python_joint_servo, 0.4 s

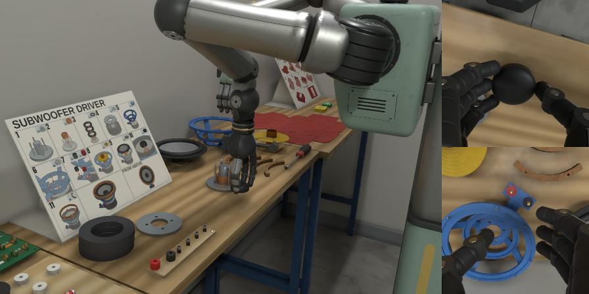R joints 118 34 -130 89 -67 23 48, 588 -273 1022, -1 0 -100, -6 100 0, 48, tips 0 -34 145, 23 32 147, 0 32 147, -23 32 147. L joints 102 20 -120 126 -63 -5 111, 369 88 908, 0 1 -100, -17 98 1, 46, tips 0 31 145, 23 -25 146, 0 -33 147, -23 -26 146. Torso joints 782. Base. Camera -92 1073 1380, 44 -84 -32, -88 -48 3
right.servo_j([2.055, 0.600, -2.267, 1.561, -1.168, 0.401, 0.844])
right.gripper.move(0.048)
right.move_thumb(0.000, -0.034, 0.145)
right.move_index(0.023, 0.032, 0.147)
right.move_middle(0.000, 0.032, 0.147)
right.move_ring(-0.023, 0.032, 0.147)
left.servo_j([1.786, 0.358, -2.102, 2.202, -1.093, -0.096, 1.941])
left.gripper.move(0.046)
left.move_thumb(0.000, 0.031, 0.145)
left.move_index(0.023, -0.025, 0.146)
left.move_middle(0.000, -0.033, 0.147)
left.move_ring(-0.023, -0.026, 0.146)
torso.move(0.782)
base.move(0.000, 0.000, 0.000)

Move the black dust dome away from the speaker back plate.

right.servo_j([2.054, 0.599, -2.268, 1.560, -1.167, 0.401, 0.843])
right.move_index(0.023, 0.031, 0.146)
right.move_middle(0.000, 0.031, 0.146)
right.move_ring(-0.023, 0.031, 0.146)
left.servo_j([1.742, 0.508, -2.188, 2.204, -1.057, -0.182, 1.777])
left.gripper.move(0.031)
left.move_thumb(0.000, 0.023, 0.144)
left.move_middle(0.000, -0.023, 0.146)
left.move_ring(-0.023, -0.024, 0.146)
